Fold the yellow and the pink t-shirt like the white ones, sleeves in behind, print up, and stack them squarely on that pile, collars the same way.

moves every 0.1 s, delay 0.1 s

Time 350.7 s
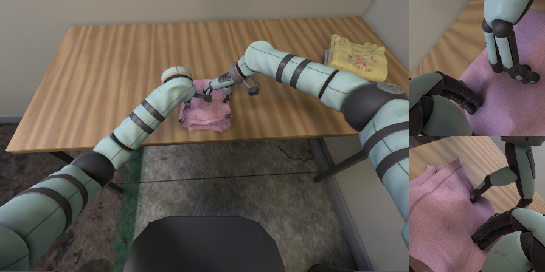C560 R512627360497600501401497510044t513511604i518568605m503568605e579568303 L486627360500600503503503400044t513489605i517433605m503433605e435602283 E500552

Li501500500m501500501 B498499501
B497499501
B496498501
B494497502
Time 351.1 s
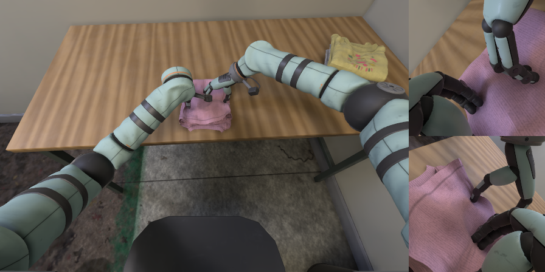C560 R512627360497600501401497510044t513511605i518567605m504568605e579567303 L486627360500600503503503400045t513490604i518432605m504432606e435602283 E500552

Lt500501501 B494497502
B493497502
B493496502
Rm499500499 B492495502
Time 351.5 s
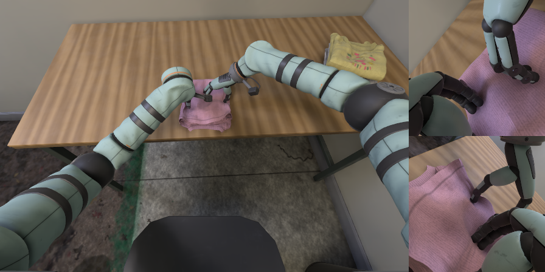C560 R512627360497600501401497510044t513511605i518567605m504568605e579567303 L486627360500600503503503400044t513489604i518432605m504432606e435602283 E500552

B492495503
Rt500499500 Lm499500499 B491496503
B491496503
Ri500500501m501500501 Li499501500 B491495502
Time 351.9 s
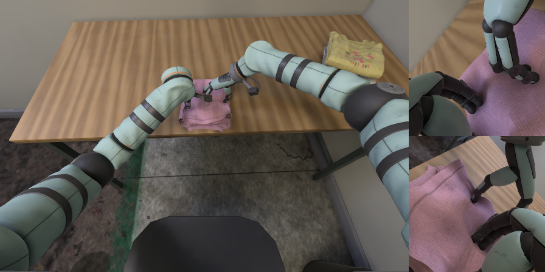C560 R511627360497600501401497510044t513511605i518567605m503568605e579567303 L486627360500600503503503400044t513488605i518432605m503432605e435602284 E500552

Lt501503500 B491495502
B491495503
B491495503
B491495503
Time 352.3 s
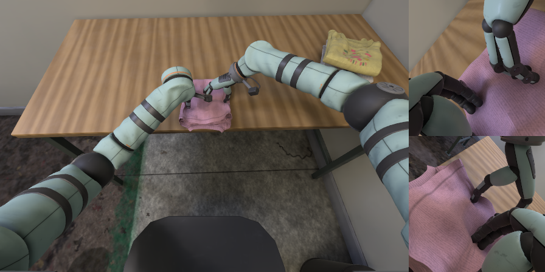C560 R512627360497600501401497510044t513511605i518568606m504568605e579567303 L486627360500600503503503400044t513489604i517432605m503432605e435602284 E500552

Lm501500501 B491496503
Li501501501 B492496502
Rt500501500 B492496502
B493496502
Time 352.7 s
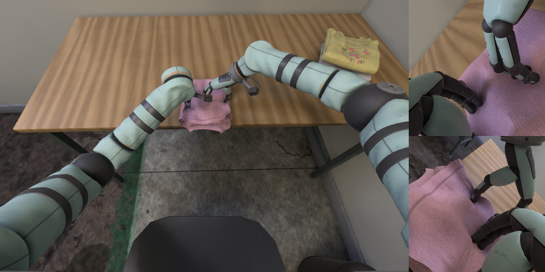C560 R512627360497600501401497510044t513511605i518567606m504568605e579568303 L486627360500600503503503400044t513489604i518432606m504432605e435602284 E500552

Li500501500 B494496502
Ri501500499m499500499 B494497502
Li500501499 B495498502
B496498501
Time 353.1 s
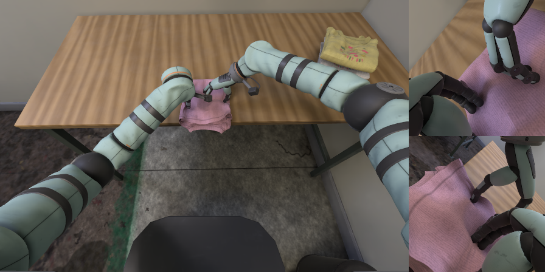C560 R511627360497600501401497510043t512511605i518567605m503567605e579568303 L486627360500600503503503400044t513489604i518432606m504432606e435602284 E500552

hold
Rt500499500i500501500m501500501 B498499500
Lm499501500
Lt500503500 B495497502
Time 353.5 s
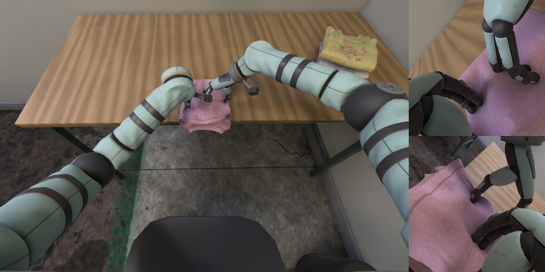C560 R512627360497600501401497510044t512511605i518568605m503568605e579568303 L486627360500600503503503400044t513489604i518433605m504432606e435602283 E500552

Rt501499500i499500501 B486493505
B479489506
Rt501500500 Li499501500 B482490505
Rt501500500 B491495503
